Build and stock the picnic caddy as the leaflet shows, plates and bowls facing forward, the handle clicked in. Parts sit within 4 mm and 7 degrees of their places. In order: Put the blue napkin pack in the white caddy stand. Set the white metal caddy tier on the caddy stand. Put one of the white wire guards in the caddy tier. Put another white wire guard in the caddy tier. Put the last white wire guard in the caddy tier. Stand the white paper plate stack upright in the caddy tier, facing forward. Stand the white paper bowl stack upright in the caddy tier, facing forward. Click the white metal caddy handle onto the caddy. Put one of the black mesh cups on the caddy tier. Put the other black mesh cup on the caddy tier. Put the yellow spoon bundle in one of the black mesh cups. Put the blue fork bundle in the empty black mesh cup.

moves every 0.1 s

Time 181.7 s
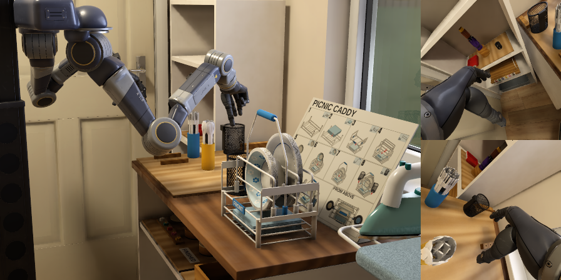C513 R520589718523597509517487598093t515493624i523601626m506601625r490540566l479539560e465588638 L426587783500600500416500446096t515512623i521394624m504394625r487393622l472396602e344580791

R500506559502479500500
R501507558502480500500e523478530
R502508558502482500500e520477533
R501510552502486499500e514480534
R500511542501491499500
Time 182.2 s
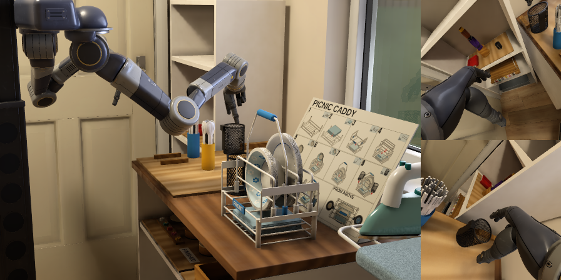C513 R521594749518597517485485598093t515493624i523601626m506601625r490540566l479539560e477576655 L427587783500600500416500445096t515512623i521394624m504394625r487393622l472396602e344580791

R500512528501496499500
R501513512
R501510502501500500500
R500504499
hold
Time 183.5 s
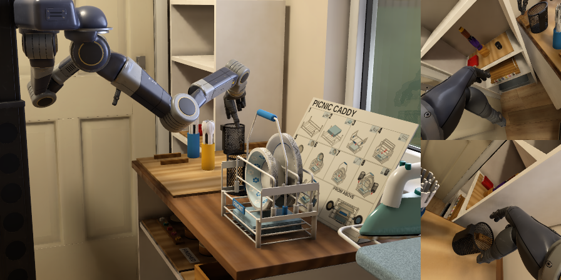C513 R521599754518597518483485597093t515493624i523601626m506601625r490540566l479539560e476575661 L426587783500600500416500446096t515512623i521394624m504394625r487393622l472396602e344580791

hold
R499502499
R500506499
R500511499
R499513500
R499512500
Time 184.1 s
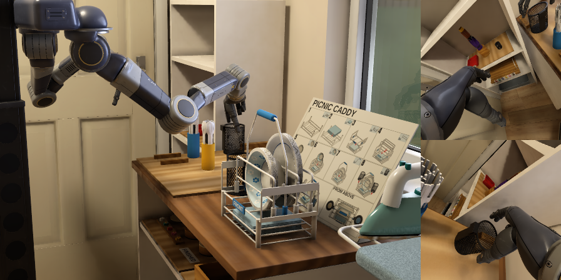C513 R521604755518597518483485597093t515493624i523601626m506601625r490540566l479539560e475577661 L426587783500600500416500446096t515512623i521394624m504394625r487393622l472396602e344580791

R500510499
R500506498
hold
R499499499
hold
hold
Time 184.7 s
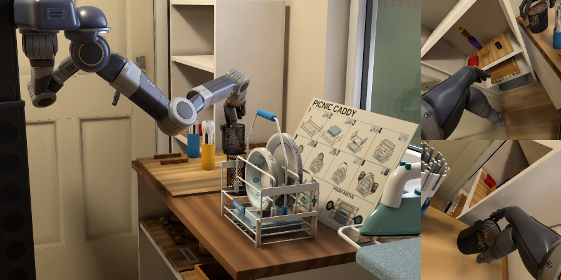C513 R521607755518597518483485597093t515493624i523601626m506601625r490540566l479539560e474578661 L426587783500600500416500446096t515512623i521394624m504394625r487393622l472396602e344580791

Rt500509500i500493500m500491500
Rt500513500i500489500m500488500
Rt500511500i500490499m500488500
Rt500504500i500492499m500495500
Rt500504500i500501500m500499500
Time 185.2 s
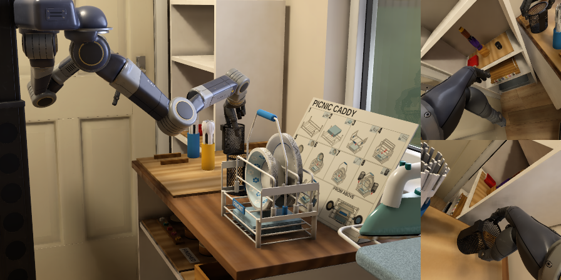C513 R521607755518597518483485597073t515502624i524589625m506590625r490540566l479539560e474578661 L426587783500600500416500446096t515512623i521394624m504394625r487393622l472396602e344580791

Rt500512501i500500501m500497500r500500498l500501498
Rt501519500i500496501m500494500r500500497l500500497
Rt501519499i499492500m500491499r500500497l501500497
Rt501517499i499491500m500489499r500500497l501500497
Rr500500497
R500495499r500500497l500500498
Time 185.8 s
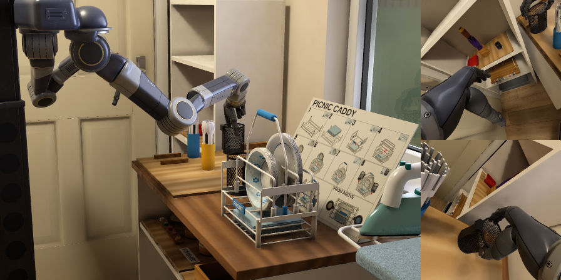C513 R521607755518597518483485597070t515506625i524591625m506591625r490540561l479539555e474578661 L426587783500600500416500446096t515512623i521394624m504394625r487393622l472396602e344580791

R500488498m500490499r500500497l500500498
R501480490
R503474476t500517499r500501497l500501498
R505471463
R507472456
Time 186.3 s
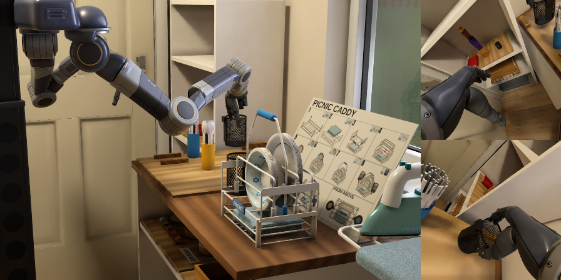C513 R522597748518597519483485597070t515505625i524591625m506591625r491540558l479540553e476577655 L426587783500600500416500446096t515512623i521394624m504394625r487393622l472396602e344580791

R508473454501502500500r499501499l500501499e503498473
R509473453501505501500
R509473452500507501500
R510473453500509500500r500502499l500501499
R511473454501511500500
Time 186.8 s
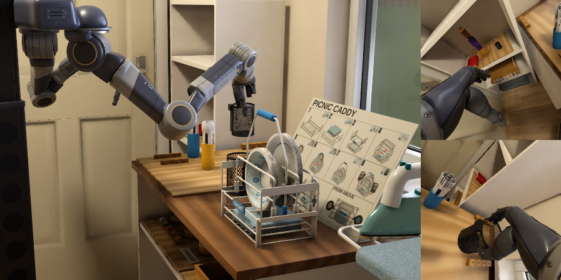C513 R527583723520596518491483598070t515505625i524591625m506591625r490542557l478541551e476577641 L426587783500600500416500446096t515512623i521394624m504394625r487393622l472396602e343580791

R511473454501512501500
R511474453500512500500
R512474453500512500500
R513474454501512500500e502490479
R513473455501512500500e503488479
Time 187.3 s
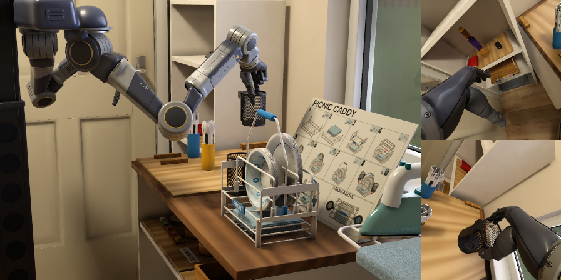C513 R534567695524596515515481597070t515505625i524591625m506591625r490543556l478542551e475575630 L426587783500600500416500446096t515512623i521394624m504394625r487393622l472396602e343580791

R513473455500512500500e503488481
R513474455500513500500e503487482
R514475454500513500500
R514475454501512500500
R514476454501512500500
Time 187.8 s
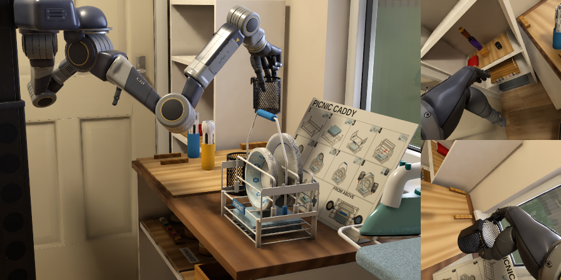C513 R541554669527596510538480591070t515505625i524591625m506591625r490543556l478542551e476567619 L427587783500600500416500446096t515512623i521394624m504394625r487393622l472396602e344580791

R514477453500512500500
R514478453499513500500
R513479452500513500500
R513481451500513500500e497482481
R513483451499512499500
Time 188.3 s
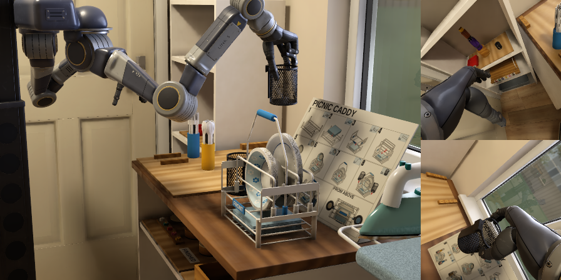C513 R549542643528596504558480579070t515505625i524591625m506591625r490543556l478542551e476558610 L427587783500600500416500446096t515512623i521394624m504394625r487393622l472396602e344580791

R512486450499512500500
R512488450500513500500
R511491449500513500500
R510494448499513500500
R508497448499513500500
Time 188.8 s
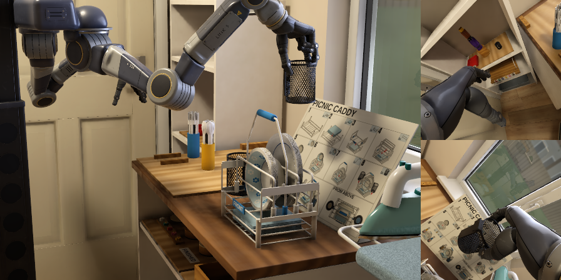C513 R555537614527596497575481563070t515505625i524591625m506591625r490543556l478542551e474549603 L427587783500600500416500446096t515512623i521394624m504394625r487393622l472396602e344580791

R507501447499513500500
R505506447499513500500e491492486
R504510449499513500500
R502514450499513500500
R501517451499512500500
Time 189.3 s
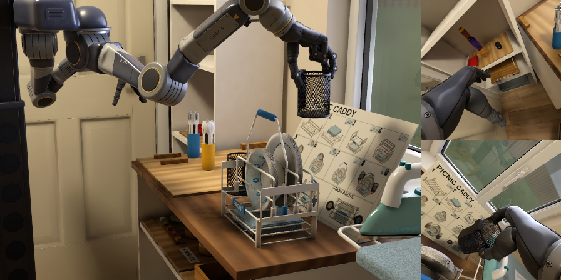C513 R558541588525596490587482545070t515505625i524591625m506591625r490543556l478542551e469546596 L427587783500600500416500446096t515512623i521394624m504394625r487393622l472396602e344580791

R499521452499512501500
R498524453499513501500
R496527454499513501500
R495529456499511500500
R494531459500508500500t499517499
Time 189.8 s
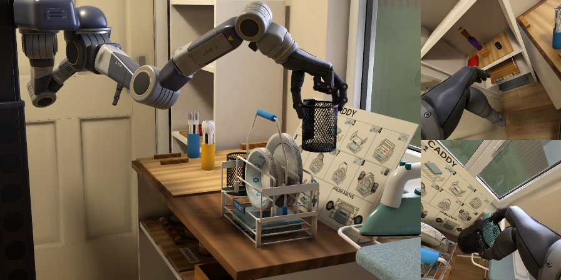C513 R557554562520597484596484524070t515505625i524591625m506591625r490543556l478542551e465548593 L427587783500600500416500446096t515512623i521394624m504394625r487393622l472396602e344580791

R493534460500506500500
R491537464
R489540468499501500500
R487542475
R485545486
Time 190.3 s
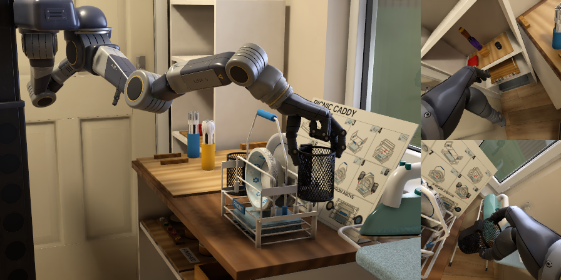C513 R551578541518597483597485517070t514505624i524590625m506591625r490543556l478542551e462550591 L427587783500600500416500446096t515512623i521394624m504394625r487393622l472396602e344580791

R485541498e485531501
R487528510e484533503
R490516515
R493509513
R496504508
